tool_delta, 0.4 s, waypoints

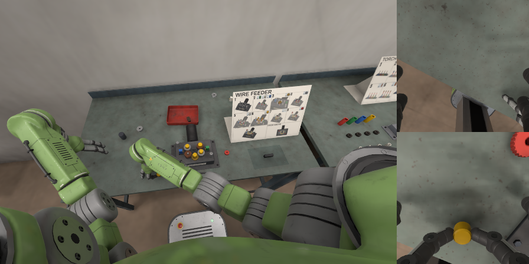R -214 800 258, 0 100 0, 79 0 61, 126, tips 18 -75 146, 18 72 147, -18 15 144, -18 -17 145. L -471 620 254, 0 100 0, 80 0 61, 126, tips 18 74 147, 18 -74 147, -18 -74 147, -18 74 147. Base. Head -8 58. Camera 825, 0 85 53, 100 0 0

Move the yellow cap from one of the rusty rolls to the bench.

R500500504t500500500i500500500m500482492r500519492 L500500500 B500500500 E499499
